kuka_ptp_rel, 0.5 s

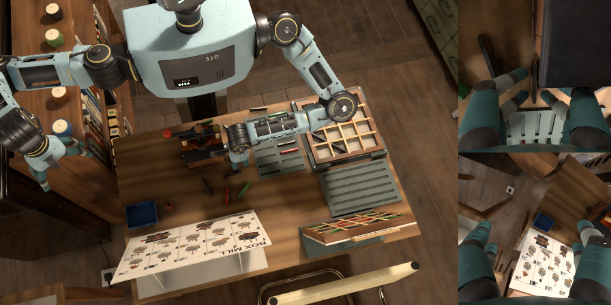R joints 97 102 -65 129 -70 115 91, 286 -395 353, 0 0 -100, -50 87 0, 112, tips 19 -66 131, 19 66 131, -19 66 131, -19 -66 131. L joints 49 36 -94 124 51 -86 92, 247 71 12, -8 0 -100, -100 -2 8, 17, tips 18 16 131, 19 -17 131, -19 -17 131, -19 17 131. Torso joints 749. Base. Camera 686 -37 1232, -35 6 -93, 23 97 -2

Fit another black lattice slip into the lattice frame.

L: PTP_REL {A1 0.00, A2 0.00, A3 0.06, A4 -0.10, A5 0.04, A6 0.03, A7 -0.10}
L: GRIP(0.0)
L: SET_thumb({thumb_x -0.1, thumb_y -11.5, thumb_z 0.2})
L: SET_index({index_x 0.0, index_y 8.3, index_z 0.5})
L: SET_middle({middle_x 0.0, middle_y 8.5, middle_z 0.1})
L: SET_ring({ring_x 0.0, ring_y -7.7, ring_z 0.0})
